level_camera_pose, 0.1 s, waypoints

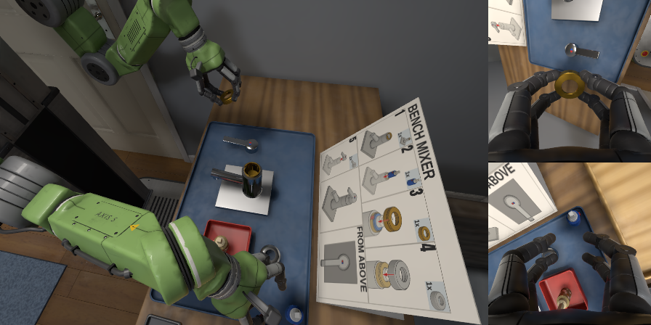R 23 510 18, 44 89 -12, -55 17 -82, 39, tips 18 -28 146, 18 28 146, -18 28 146, -18 -28 146. L -63 449 493, 39 92 -11, -92 40 8, 27, tips 19 21 146, 18 -22 146, -18 -20 146, -18 21 146. Base. Camera 1463, -3 85 52, 100 4 0
R506627254544589488445517418039t500500500i500500500m500500500r500500500 L484612373539592489408540508027t500500500i500500500m500500500r500500500 B500500500

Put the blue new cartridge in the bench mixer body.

R509626250544589487480496402039t500501500i500499500r500501500 L484612373538592489408539508012t499484494i502524490m502521492r502478491
